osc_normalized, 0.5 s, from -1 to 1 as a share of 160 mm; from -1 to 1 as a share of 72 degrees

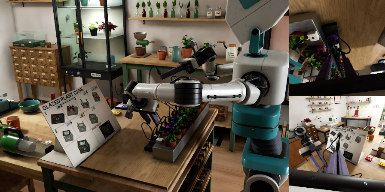R 475 78 320, 70 63 -34, 59 -77 -23, 4. L 472 209 137, -5 -62 -79, 100 -5 -2, 32. Base. Camera -57 1386 721, 41 -85 -33, -90 -43 -3

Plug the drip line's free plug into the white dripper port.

[0.086, 0.166, -0.270, 0.058, -0.003, -0.032, 1.00, 0.137, -0.043, 0.614, 0.152, 0.201, 0.075, 0.49, 0.000, 0.000, 0.000]
